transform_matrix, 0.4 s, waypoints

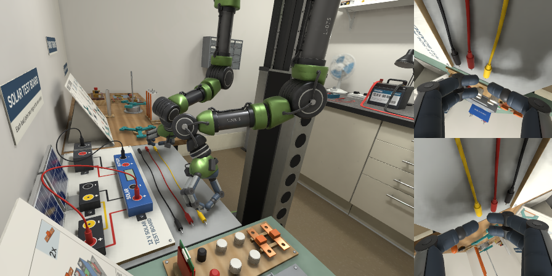R 374 -220 31, 30 -61 -73, 93 1 37, 13, tips 0 -15 129, 12 14 130, -12 14 130. L 375 240 31, 28 62 -73, -93 0 -36, 13, tips 0 15 129, 12 -15 130, -12 -14 130. Base. Camera 608 632 421, -46 -80 -37, -88 47 8
right matrix: 0.221 0.927 0.302 0.374 0.791 0.010 -0.612 -0.220 -0.571 0.374 -0.731 0.031; gripper: 0.013; thumb: 0.000 -0.015 0.129; index: 0.012 0.014 0.130; middle: -0.012 0.014 0.130
left matrix: 0.227 -0.931 0.285 0.375 -0.787 -0.003 0.617 0.240 -0.574 -0.364 -0.734 0.031; gripper: 0.013; thumb: 0.000 0.015 0.129; index: 0.012 -0.015 0.130; middle: -0.012 -0.014 0.130
base: 0.000 0.000 0.000

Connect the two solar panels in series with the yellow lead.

right matrix: 0.205 0.938 0.281 0.374 0.792 0.010 -0.611 -0.220 -0.575 0.347 -0.741 0.007; thumb: 0.000 -0.016 0.129; middle: -0.012 0.015 0.130
left matrix: 0.214 -0.939 0.269 0.375 -0.785 -0.001 0.619 0.240 -0.581 -0.343 -0.738 0.007; thumb: 0.000 0.016 0.130
base: 0.001 0.000 0.001
